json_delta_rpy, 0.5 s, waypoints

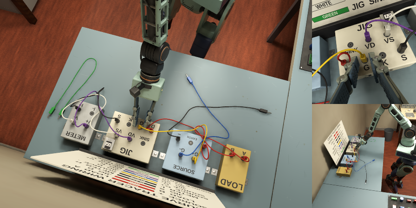R 598 167 880, 61 20 -77, 30 -95 0, 26. Base. Camera 729 342 1772, -23 -18 -95, -58 81 -1

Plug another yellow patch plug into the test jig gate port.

{"arm": {"position": {"x": -22.5, "y": -5.4, "z": 24.0}, "rotation": {"roll": -0.7, "pitch": 0.7, "yaw": 0.5}}, "base": {"forward": 0.1, "left": 0.0, "turn_left": 0.0}}
